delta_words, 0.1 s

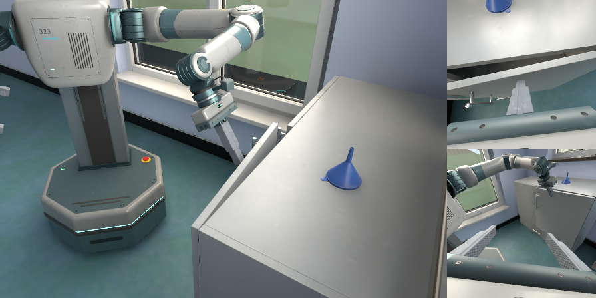R -544 396 741, 83 42 38, 29 25 -92, 128. L 51 521 717, 45 85 -28, -52 0 -85, 0. Camera 1296, 1 56 83, 100 -2 0

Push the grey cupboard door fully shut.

R right 0 tipaway 0 L right 20 near 10 tipaway 0
